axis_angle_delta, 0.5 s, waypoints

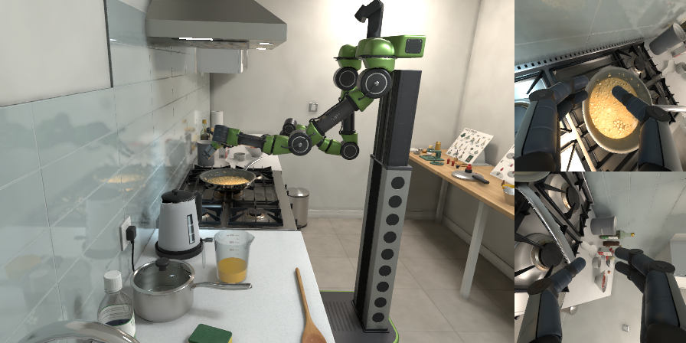R 498 -374 227, 71 -63 -31, 23 -21 95, 41, tips 0 -30 146, 12 29 146, -12 29 146. L 765 -46 256, 47 -57 -67, -52 -80 31, 34, tips 0 26 145, 12 -25 147, -12 -25 146. Base. Camera 572 1692 685, -2 -96 -29, -100 2 3

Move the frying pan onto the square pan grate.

right position: 1.1 -1.0 -9.7; gripper: 4.2; thumb: 0.0 0.0 0.0; index: 0.0 0.0 0.0; middle: 0.0 0.0 0.0
left position: -0.2 -0.3 -11.7; gripper: 3.4; thumb: 0.0 0.0 0.0; index: 0.0 0.0 0.0; middle: 0.0 0.0 0.0
base: 0.0 0.0 0.0
